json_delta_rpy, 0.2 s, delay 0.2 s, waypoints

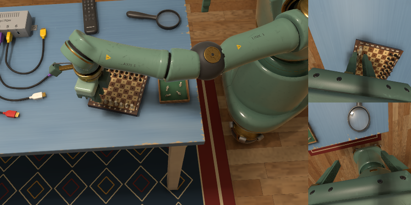R 409 54 914, 0 0 -100, 0 -100 0, 110. L 733 341 833, 0 0 -100, -28 -96 0, 16. Camera 583 780 1600, -1 -47 -88, -100 6 -2

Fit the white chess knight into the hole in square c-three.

{"right": {"position": {"x": 0.2, "y": 0.3, "z": -0.2}, "rotation": {"roll": 0.1, "pitch": -0.1, "yaw": 0.1}}, "left": {"position": {"x": -0.1, "y": 0.3, "z": -19.5}, "rotation": {"roll": -0.1, "pitch": 0.4, "yaw": 0.6}}}
